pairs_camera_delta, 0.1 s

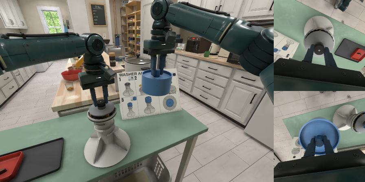R 82 -78 468, -1 89 46, -91 18 -37, 25. L -141 41 450, -1 89 46, -84 24 -49, 31. Base. Camera 503, 0 -88 -47

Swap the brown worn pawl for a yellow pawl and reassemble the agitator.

R: position x=+0 y=+0 z=+0 grip=-25 | L: position x=+0 y=-1 z=+1 rotation rx=-0.5 ry=+23.2 rz=+12.2 grip=-31 | base forward=+0 left=+0 turn_left=+0.0
